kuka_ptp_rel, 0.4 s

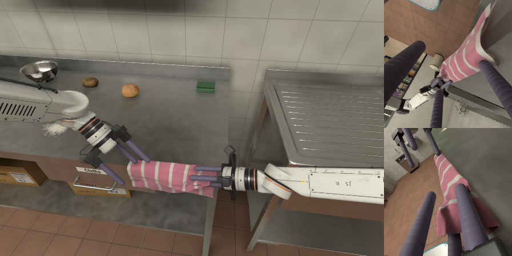R joints 101 46 54 118 44 -19 27, 517 52 883, 13 95 -28, 96 -5 27, 39. L joints 152 43 4 111 15 -66 -48, 498 246 920, -14 -64 -76, 79 38 -47, 99. Torso joints 650. Camera 137 12 1417, 75 11 -65, 14 -99 0

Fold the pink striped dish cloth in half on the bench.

R: PTP_REL {A1 1.05, A2 0.36, A3 -0.14, A4 2.07, A5 6.13, A6 2.34, A7 8.39}
R: GRIP(52.0)
L: GRIP(99.8)
